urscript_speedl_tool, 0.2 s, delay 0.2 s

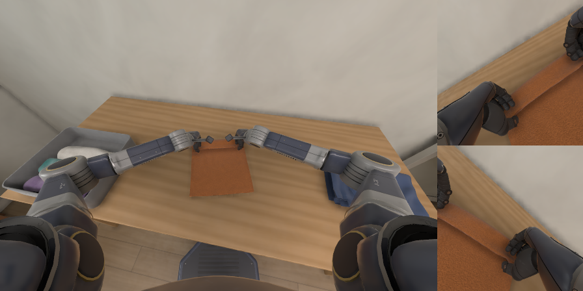R 102 592 467, -9 100 4, -9 -5 100, 21, tips 15 29 125, 21 65 125, 4 64 126, -13 65 122, -28 67 109. L -104 593 453, 9 100 5, 0 5 -100, 20, tips 15 -29 124, 21 -64 125, 4 -64 125, -13 -65 122, -28 -66 110. Base. Head 0 52. Camera 1425, 0 79 62, 100 0 0

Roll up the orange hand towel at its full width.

speedl(in_tool([0.000, -0.002, -0.014, 0.09, 0.00, 0.00]), a=5) # right
rq_move(193) # right
set_thumb([0.000, 0.000, 0.000]) # right
set_index([0.000, 0.000, 0.000]) # right
set_middle([0.000, 0.000, 0.000]) # right
set_ring([0.000, 0.000, 0.000]) # right
set_little([0.000, 0.000, 0.000]) # right
speedl(in_tool([0.002, 0.007, -0.015, -0.08, 0.00, -0.01]), a=5) # left
rq_move(191) # left
set_thumb([0.000, 0.000, 0.000]) # left
set_index([0.000, 0.000, 0.000]) # left
set_middle([0.005, 0.000, -0.001]) # left
set_ring([0.000, 0.000, 0.000]) # left
set_little([0.000, 0.000, 0.000]) # left
set_base([0.000, 0.000, 0.00])
set_head([0.00, 0.00])
